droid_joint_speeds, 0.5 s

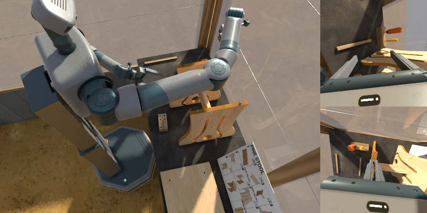R joints 86 16 -83 59 84 -93 63, 764 -120 1185, 0 0 -100, -35 -94 0, 6. L joints 5 39 -63 124 158 58 -29, 450 112 913, 74 -27 -61, 58 -21 79, 128. Torso joints 936. Base. Camera 79 -661 2099, 22 43 -88, 85 -52 -5

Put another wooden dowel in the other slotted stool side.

[-0.01, -0.01, -0.01, -0.03, -0.01, 0.01, -0.02, 1.00, 0.01, 0.00, 0.00, -0.01, 0.01, 0.00, 0.00, 0.00, 0.000, 0.000, 0.000, 0.000]
